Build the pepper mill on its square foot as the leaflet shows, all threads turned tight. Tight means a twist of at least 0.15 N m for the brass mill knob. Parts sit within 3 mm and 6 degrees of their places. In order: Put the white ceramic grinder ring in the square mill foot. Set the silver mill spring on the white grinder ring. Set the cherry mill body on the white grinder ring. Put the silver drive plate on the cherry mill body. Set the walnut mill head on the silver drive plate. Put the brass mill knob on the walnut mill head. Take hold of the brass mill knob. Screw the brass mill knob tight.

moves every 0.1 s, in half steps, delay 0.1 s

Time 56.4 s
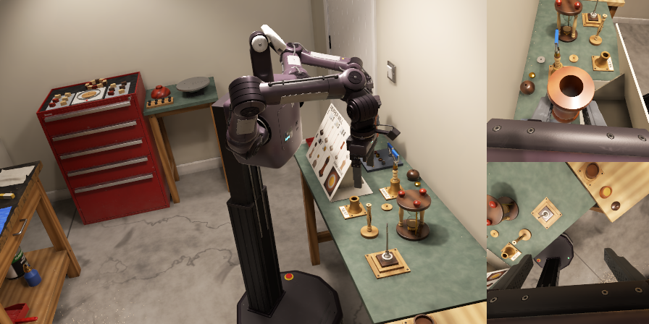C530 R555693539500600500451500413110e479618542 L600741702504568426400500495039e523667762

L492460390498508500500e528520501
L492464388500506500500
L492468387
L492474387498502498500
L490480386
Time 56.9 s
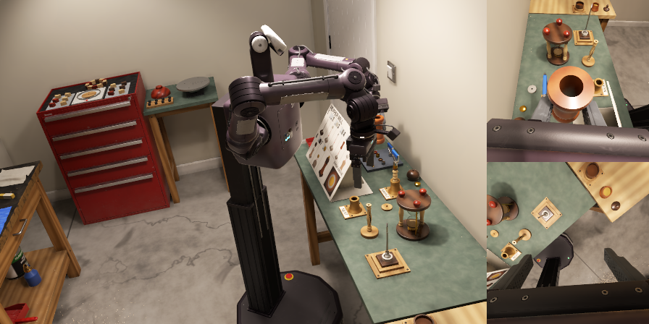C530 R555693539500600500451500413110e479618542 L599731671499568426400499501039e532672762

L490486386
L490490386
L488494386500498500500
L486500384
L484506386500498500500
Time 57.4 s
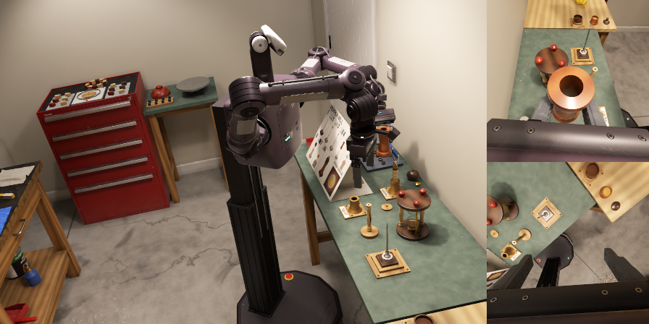C530 R555693539500600500451500413110e479618542 L597729639499567426400500500039e553675756

L482508385500496500500
Re506500501 L480510387e595510422
L478512389498496498500
L476514389498496498500
L472518390500496500500
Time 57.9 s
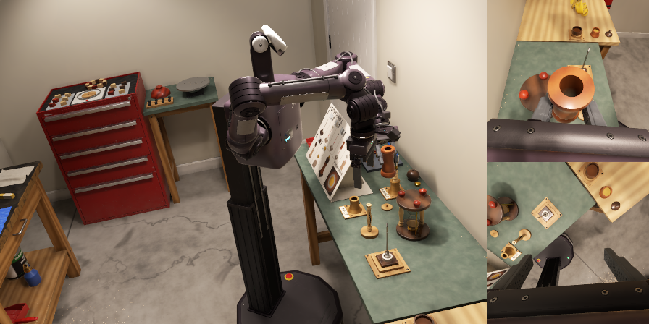C530 R555693539500600500451500413110e479618542 L592732608502567426400500498039e580678736

L470516390
L467518392e551514383
L463520393500498498500e539514379
L463518399e526516384
L461518409500498500500e515516395
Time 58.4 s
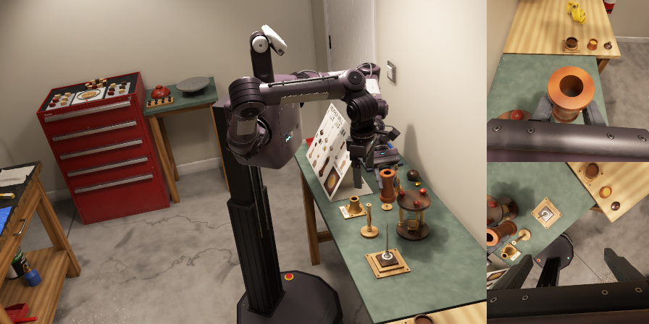C530 R555693539500600500451500413110e479618542 L583737577503567426400500496039e595683705

L469514430e507512418
L481508456
L492504481
hold
hold
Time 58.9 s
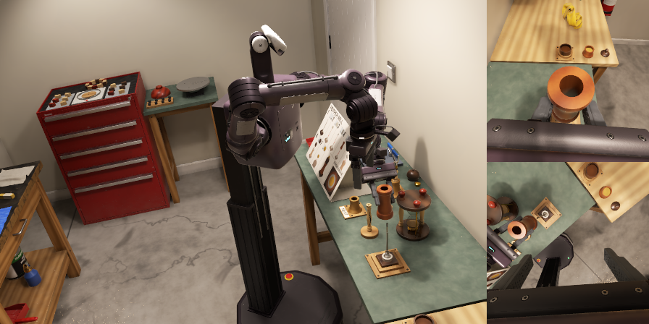C530 R555693538500600500451500413110e478618542 L577739563504567426400500495039e597685686

L500498504
hold
hold
L500498502
L500498504
hold
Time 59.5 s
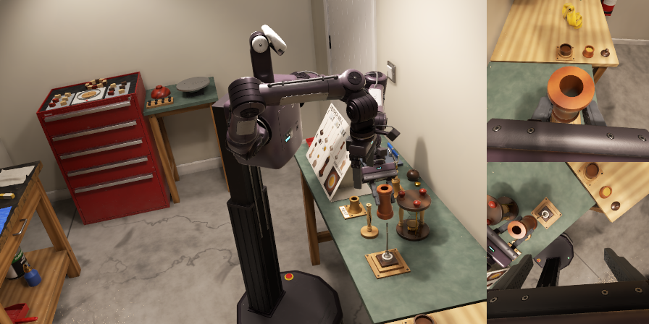C530 R555693539500600500451500413110e478618542 L577739563504567426400500495039e597685686

hold
hold
L500500480
L500506460
L498534466
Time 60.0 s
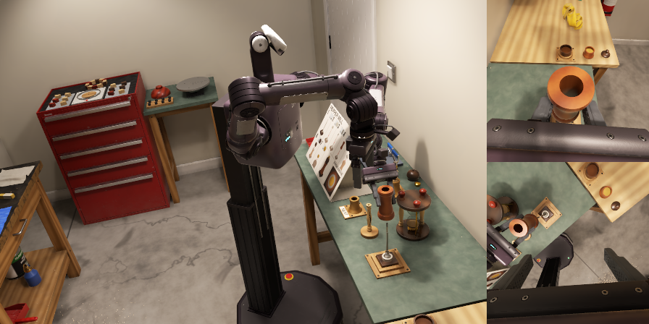C530 R555693539500600500451500413110e478618542 L577740560504567426400500495039e597686685

L498564482
L499580494
L500582502
L499584506
L497580506
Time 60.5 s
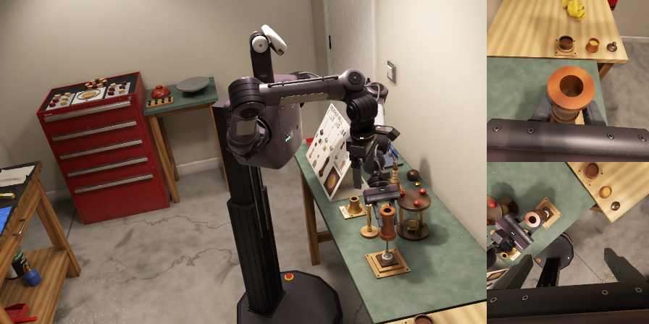C530 R555693539500600500451500413110e478618542 L577759556504567426400500495039e595694679

L498566504
L498546502
L498524502
hold
hold
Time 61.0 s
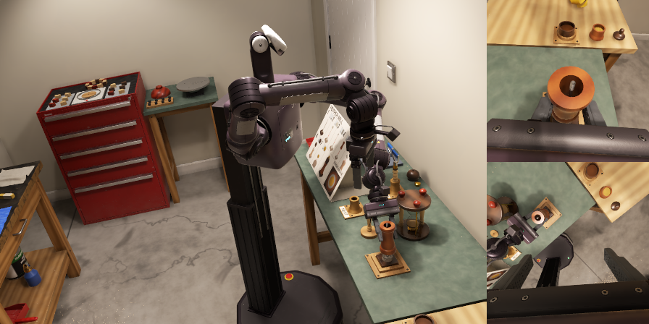C530 R555693539500600500451500413110e478618542 L577773556504567426400500495039e593702678

hold
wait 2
L500502502
L500508504
L498510504
L498508502
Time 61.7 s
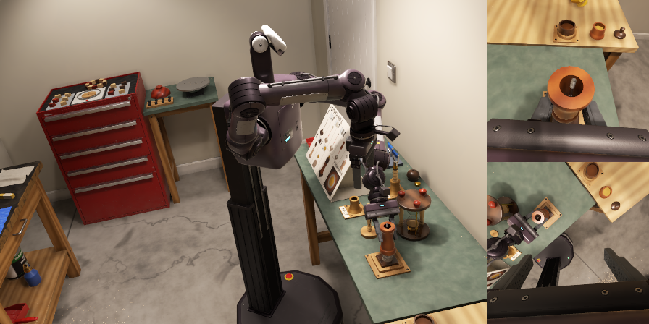C530 R555693539500600500451500413110e478618542 L577774556504567426400500495039e592702678

L498508502
L498510502
L500508502
L500508502
L498508504
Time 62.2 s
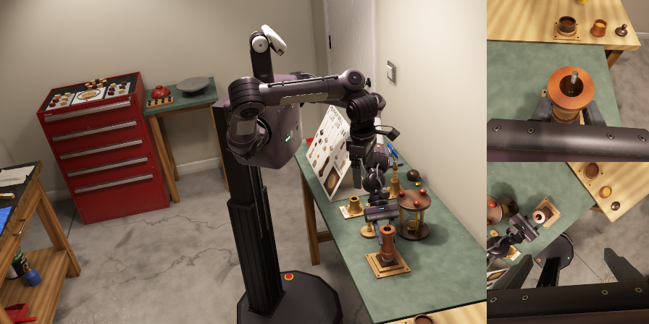C530 R555693539500600500451500413110e478618542 L577777556504567426400500495039e592704677

L498508504
L500508502
L498508502
L498508502
L500510502
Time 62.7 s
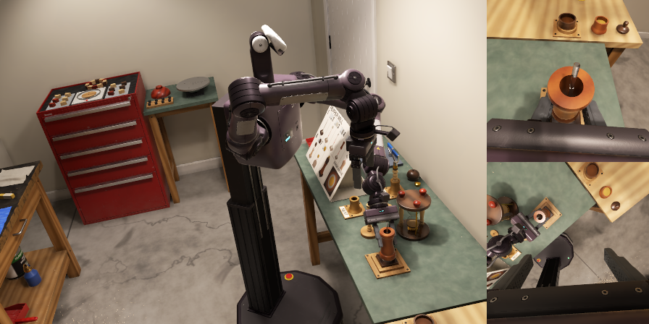C530 R555693539500600500451500413110e478618542 L577780556504567426400500495039e591705677

L500510504
L500514504
L502518504
L502522504
L502498500500500498500
